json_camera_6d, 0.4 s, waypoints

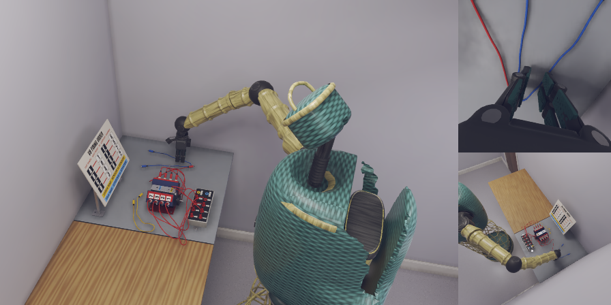R -271 27 2254, -13 75 64, 3 -65 76, 26. Base. Camera 1534, 8 -76 -65
{"arm": {"position": [-0.271, 0.027, 2.254], "rotation": [-0.991, -0.121, -0.064, 0.030, -0.647, 0.762], "gripper": 0.026}, "base": [0.000, 0.000, 0.000]}

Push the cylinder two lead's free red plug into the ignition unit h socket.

{"arm": {"position": [-0.303, 0.014, 2.281], "rotation": [-0.940, -0.321, 0.119, 0.296, -0.591, 0.750], "gripper": 0.015}, "base": [0.000, 0.000, 0.000]}
